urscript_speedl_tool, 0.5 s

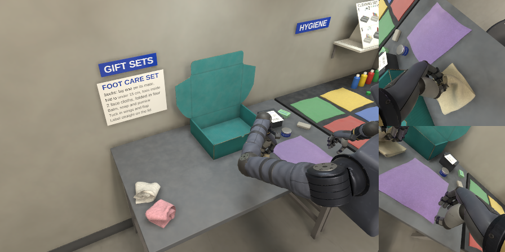R 717 926 1057, -7 100 2, -50 -6 87, 29, tips 15 25 124, 21 69 125, 4 69 125, -12 70 121, -28 71 109. L 355 945 1051, -34 93 -15, -85 -37 -38, 3, tips 16 -41 123, 21 -59 124, 4 -59 125, -13 -55 122, -28 -57 109. Base. Camera 1809, -2 58 81, 100 3 0

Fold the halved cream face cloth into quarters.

speedl(in_tool([0.000, 0.000, 0.000, 0.00, 0.00, 0.00]), a=5) # right
rq_move(178) # right
set_thumb([0.000, 0.000, 0.000]) # right
set_index([0.000, 0.000, 0.000]) # right
set_middle([0.000, 0.000, 0.000]) # right
set_ring([0.000, 0.000, 0.000]) # right
set_little([0.000, 0.000, 0.000]) # right
speedl(in_tool([0.000, -0.032, 0.026, -0.05, 0.01, 0.00]), a=5) # left
rq_move(255) # left
set_thumb([0.000, 0.000, 0.000]) # left
set_index([0.000, 0.000, 0.000]) # left
set_middle([0.000, 0.000, 0.000]) # left
set_ring([0.000, 0.000, 0.000]) # left
set_little([0.000, 0.000, 0.000]) # left
set_base([0.000, 0.000, 0.000])
